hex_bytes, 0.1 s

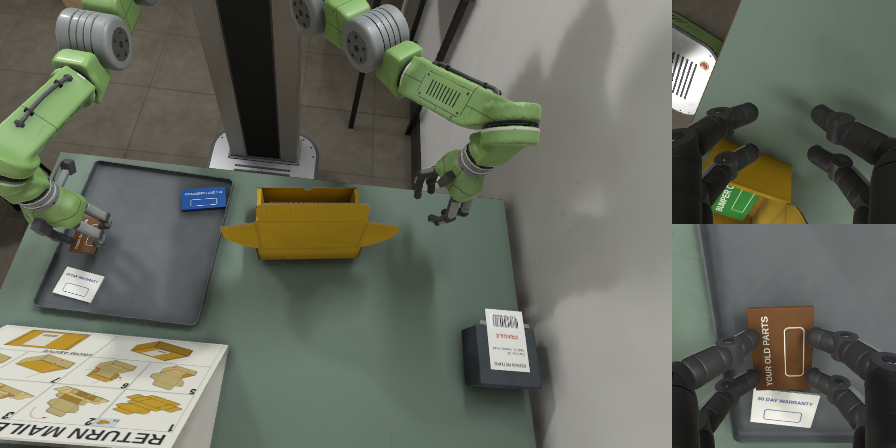R -434 757 300, 0 100 -1, 100 0 -7, 34, tips 18 -25 146, 18 25 146, -18 25 146, -18 -28 146. L 270 684 366, -14 99 -1, 45 6 -89, 39, tips 18 28 147, 18 -28 147, -18 -28 147, -18 28 146. Base. Camera 808, 9 91 41, 100 -10 0

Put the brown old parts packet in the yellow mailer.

819859786800800800D96800800800800800800800800800800800800800800800800800800AEC800800800800800800800800800800800800800800800
